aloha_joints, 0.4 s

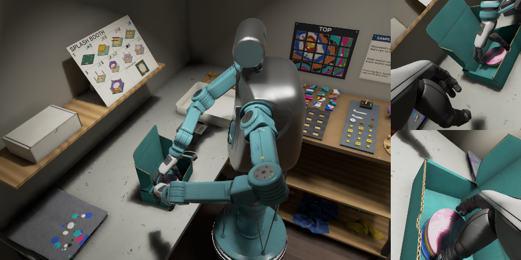R joints 57 -9 -86 73 26 -61 49, 415 186 40, 0 0 -100, 76 65 0, 96, tips 15 -11 123, 21 105 124, 4 105 125. L joints 47 102 -64 113 124 -33 -50, 371 419 183, 7 -6 -100, -76 64 -9, 36, tips 15 -21 124, 21 -72 125, 4 -72 125. Torso joints 387. Base. Camera 134 1107 1129, 12 -76 -64, -99 -11 -5
[0.819, 1.778, -1.115, 1.974, 2.161, -0.583, -0.864, 0.38, 0.015, -0.021, 0.124, 0.021, -0.072, 0.125, 0.004, -0.072, 0.125, 1.000, -0.157, -1.508, 1.274, 0.448, -1.067, 0.850, 1.00, 0.015, -0.011, 0.123, 0.021, 0.105, 0.124, 0.004, 0.105, 0.125, 0.387, 0.000, 0.000, 0.000]

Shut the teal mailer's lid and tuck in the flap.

[0.819, 1.778, -1.115, 1.974, 2.161, -0.583, -0.864, 0.38, 0.015, -0.021, 0.124, 0.021, -0.073, 0.126, 0.004, -0.072, 0.125, 1.022, -0.149, -1.490, 1.319, 0.468, -1.109, 0.845, 1.00, 0.015, -0.012, 0.123, 0.021, 0.106, 0.124, 0.004, 0.106, 0.125, 0.387, 0.000, 0.000, 0.000]
